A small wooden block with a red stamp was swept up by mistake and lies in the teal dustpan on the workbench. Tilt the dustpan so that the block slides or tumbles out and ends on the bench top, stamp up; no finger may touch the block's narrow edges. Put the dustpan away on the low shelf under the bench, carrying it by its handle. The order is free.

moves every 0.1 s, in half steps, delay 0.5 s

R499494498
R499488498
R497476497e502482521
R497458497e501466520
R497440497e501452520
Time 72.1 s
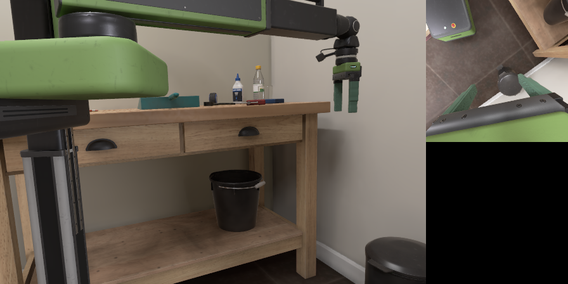C508 R611513498500600500504500600110e589445482

R499426498e502444521
R499422498e502442521
R499422498e502442521
R497422497e502442521
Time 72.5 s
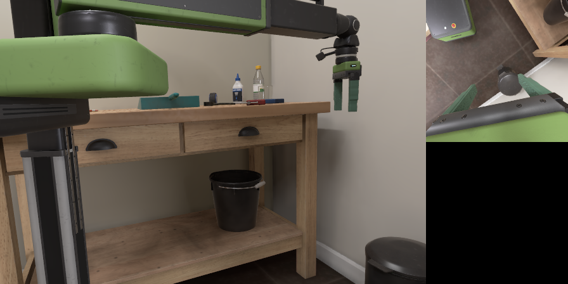C508 R611512498500600500504500600110e589444482

R497428497e502442521
R497444497e502450521
hold
R499482498
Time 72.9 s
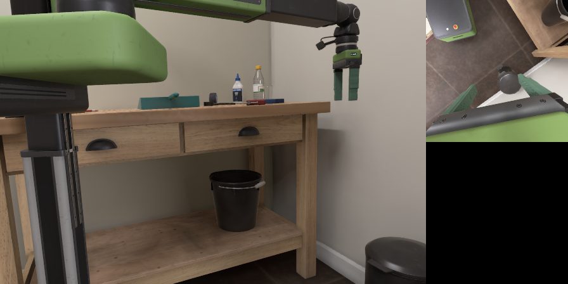C508 R611501498500600500504500600110e589433482

hold
hold
hold
R489492517500492497473
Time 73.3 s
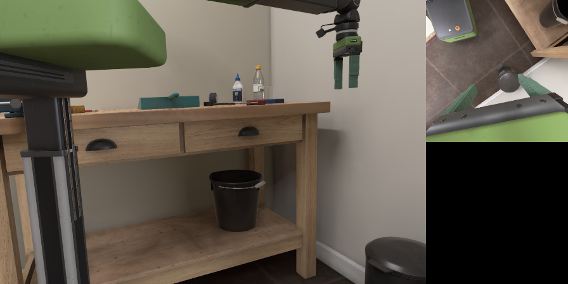C508 R611493498500600500504500600110e589426482

R480492541500484494500
R463492573501472492500
R446492600502464490500
R437492611501458489500
R432492618502456487500
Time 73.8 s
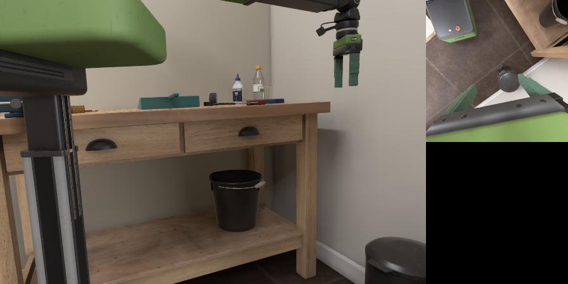C508 R611492498500600500504500600110e588424482

R425492616504456489500
R419490615505456490500
R418490611505458490500
R420488612507458489500
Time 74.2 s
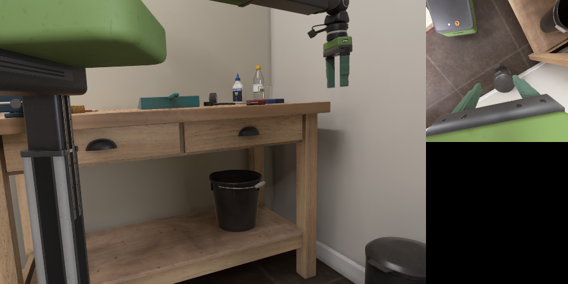C508 R606492508504600500491500600083e582424490

R417488609507460489500
R411488609508460491500
R407486604508460491500
R402484604509460492500
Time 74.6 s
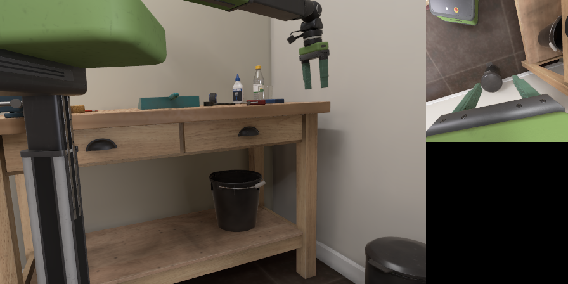C508 R594492527510599503467500594083e569424505

R401484599509460492500
R397484595508462494500
R396486591508462494500
R389486589509462495500
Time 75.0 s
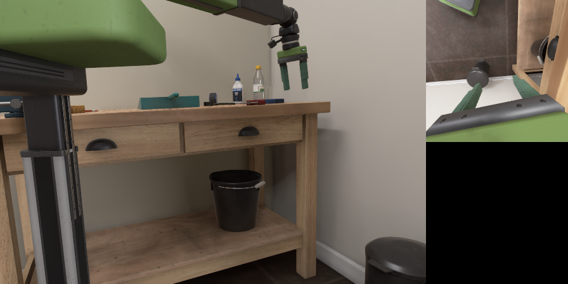C508 R581492546514599509445500584083e554424518

R388484584509462495500
R385482581509462495500
R384482577509464495500
R379482576510464497500
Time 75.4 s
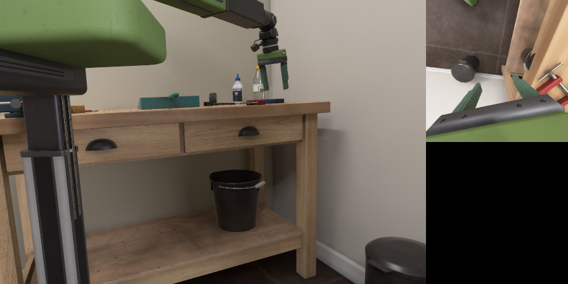C508 R565491563516597516428500569083e539424528

R378482572510464497500
R373480570512464498500
R372480566512464498500
R370480560510466499500
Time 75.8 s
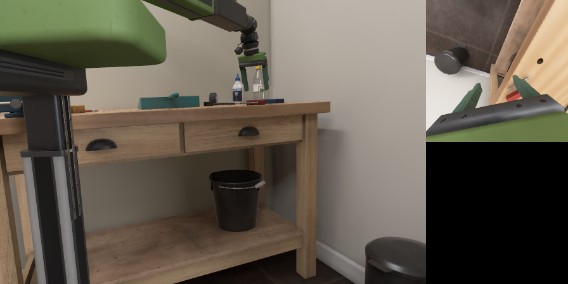C508 R547490578515596524415500552083e524424536

R367480557510466499500
R366480553510466499500
R367478547510466499500
R366478543510466499500
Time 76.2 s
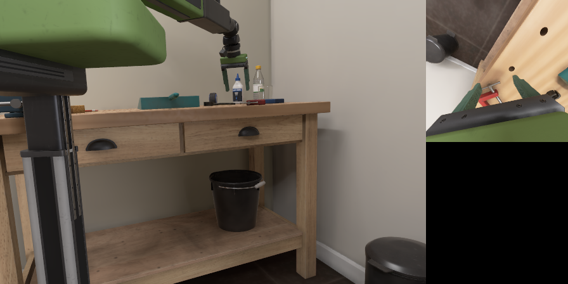C508 R527489590511594532406500533083e509424543

R365478538510466499500
R360480532508466501500
R357478529510466502500
R359478525510466502500
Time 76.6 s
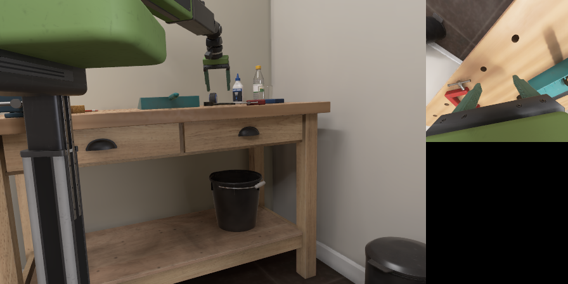C508 R505488601505592539401500514083e494424547

R364478518508468504500
R380480513507472502500
R401480510507478502500
R424482504504482502500
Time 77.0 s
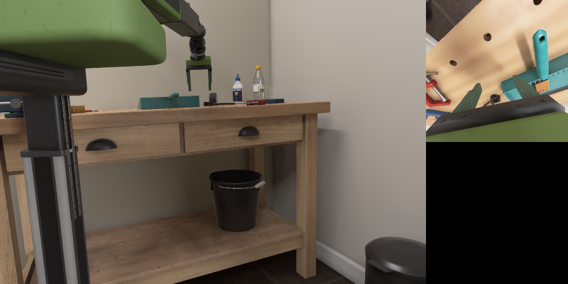C508 R483486608498590544400500495083e479424550

R453484500
R476486499501494502500
hold
hold
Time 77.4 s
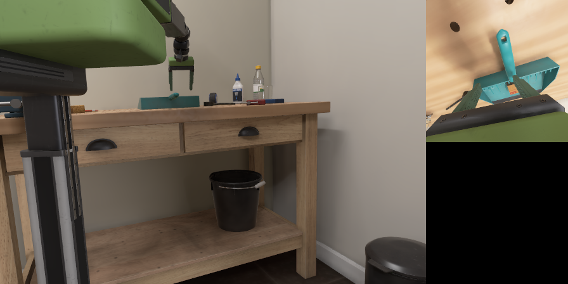C508 R461485611489588547403500476083e465424552

hold
hold
hold
R500492497
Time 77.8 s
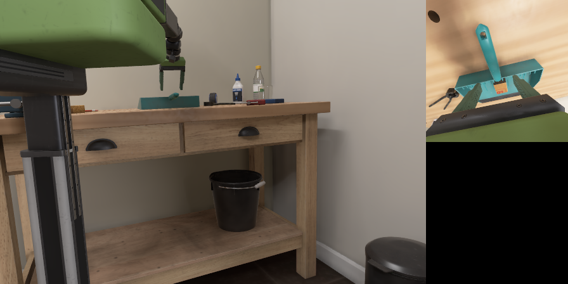C508 R451484612484587547405500469083e459424552

R500506497e501516526
R499524498e501534526
R499544498e499548530
R499556498e499556533
R499558498e499558533
R497550497e501558526
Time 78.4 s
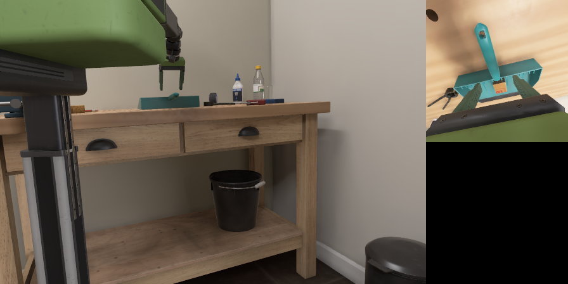C508 R451484612484586548405500469083e459424552

R497536497e503552519
hold
R499500498
hold
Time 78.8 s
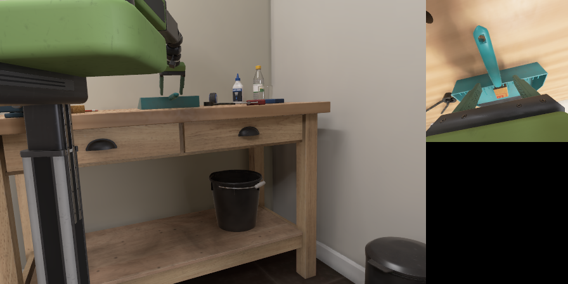C508 R451491612484587547405500469083e459431553

hold
R497488497500500500460
R497488497500500500460
R497488497500500500460
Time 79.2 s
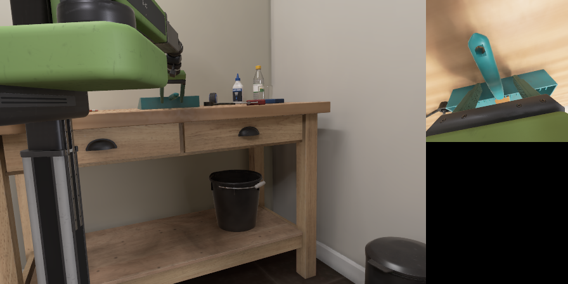C508 R451500612484587547405500469083e459440552

R499490498500500500460
R499490498500500500460
R499490498500500500460
hold
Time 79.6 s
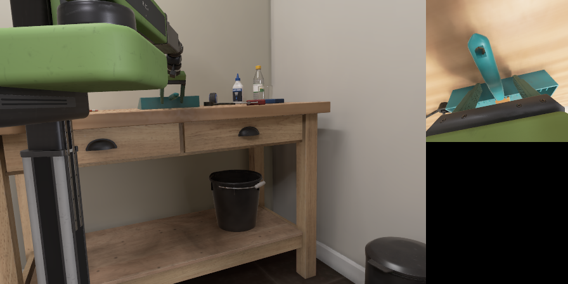C508 R451500612484587547405500469069e459440552

R497488497
hold
hold
hold
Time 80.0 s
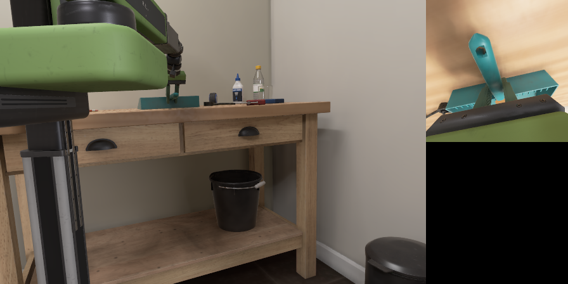C508 R451500612484587547405500469026e459440552

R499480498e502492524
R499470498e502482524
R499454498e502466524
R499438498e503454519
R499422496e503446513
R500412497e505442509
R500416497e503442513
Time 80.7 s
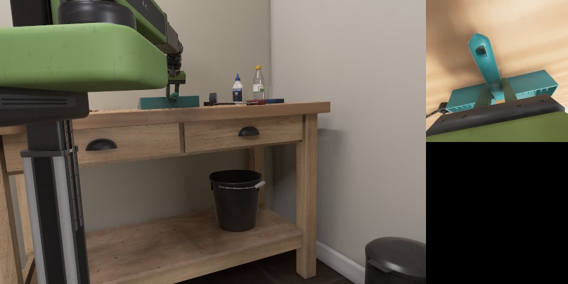C508 R451499612484587547405500469026e459439553

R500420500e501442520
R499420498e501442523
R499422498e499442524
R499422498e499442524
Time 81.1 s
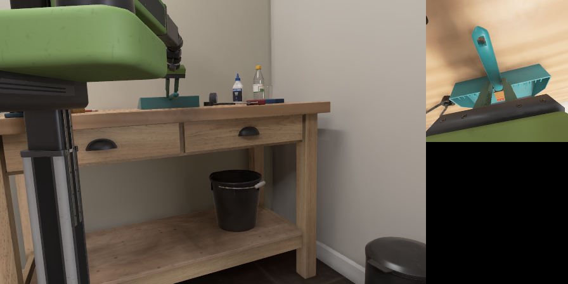C508 R451491612484586548405499469026e459433552

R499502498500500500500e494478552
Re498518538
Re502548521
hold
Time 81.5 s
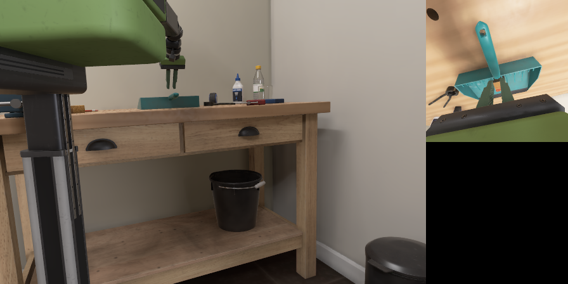C508 R451480612483585549405499469004e460421551

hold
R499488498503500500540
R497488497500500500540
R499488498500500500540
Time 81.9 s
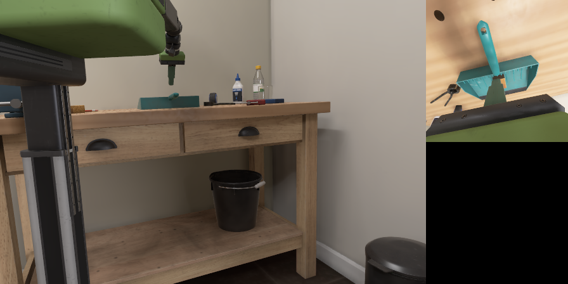C508 R451479612484587547405499469000e459418553

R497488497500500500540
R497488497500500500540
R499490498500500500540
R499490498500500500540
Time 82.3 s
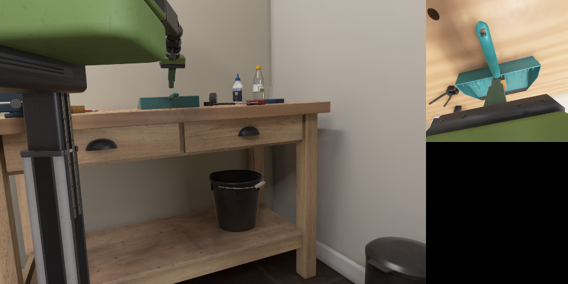C508 R451481612483585549405499469000e460423551

R499488498500500500540
R497488497500500500536
hold
hold
